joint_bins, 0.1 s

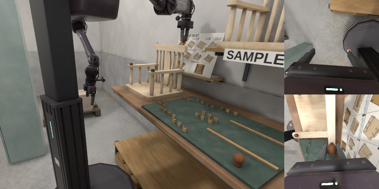R joints 69 -6 1 33 -18 -102 -52, 712 -141 1179, 0 0 -100, 96 -26 0, 30. L joints 44 43 -124 93 -33 -45 119, 187 270 758, -1 23 -97, -29 -93 -21, 110. Torso joints 925. Base. Camera -383 -686 1162, 73 61 -32, 65 -76 3

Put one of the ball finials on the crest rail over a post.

127 128 128 128 128 129 128 1 128 128 128 128 128 128 128 255 128 128 128 128
